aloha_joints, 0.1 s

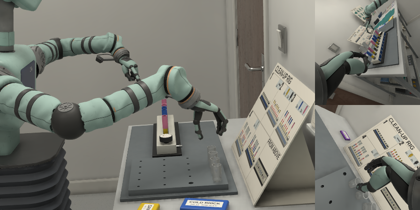R joints 66 54 -39 76 86 -75 33, 663 -260 111, 6 2 -100, 95 31 7, 43, tips 13 12 104, 20 67 105, 6 68 105. L joints 9 89 4 122 122 -53 -8, 429 287 145, 17 -20 -97, -62 74 -26, 0, tips 28 -65 80, 24 -92 102, 5 -34 53. Torso joints 237. Base. Camera 549 -1659 576, -2 97 -26, 100 0 -7
[0.158, 1.547, 0.067, 2.130, 2.134, -0.920, -0.138, 0.00, 0.028, -0.065, 0.080, 0.024, -0.092, 0.102, 0.005, -0.034, 0.053, 1.158, 0.941, -0.675, 1.335, 1.494, -1.310, 0.576, 0.54, 0.013, 0.012, 0.104, 0.020, 0.067, 0.105, 0.006, 0.068, 0.105, 0.237, 0.000, 0.000, 0.000]

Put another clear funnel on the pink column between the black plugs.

[0.157, 1.547, 0.067, 2.130, 2.135, -0.920, -0.138, 0.00, 0.028, -0.066, 0.079, 0.024, -0.092, 0.102, 0.005, -0.034, 0.053, 1.142, 0.936, -0.673, 1.319, 1.480, -1.286, 0.551, 0.54, 0.013, 0.011, 0.105, 0.020, 0.067, 0.105, 0.006, 0.068, 0.105, 0.237, 0.000, 0.000, 0.000]
